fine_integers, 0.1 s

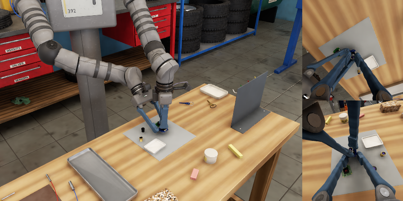R 592 209 742, 71 28 -64, 37 -93 0, 31. L 612 218 770, 0 0 -100, 97 -25 0, 12. Camera 1438 -107 1414, -81 27 -52, 32 95 0
59223,20922,74181,-26631,-5107,-12436,3057,61156,21778,76991,24851,19156,-19,1246

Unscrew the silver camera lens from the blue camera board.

59193,20945,74183,-26607,-5117,-12427,0,61170,21766,76999,20758,23521,-9,2764
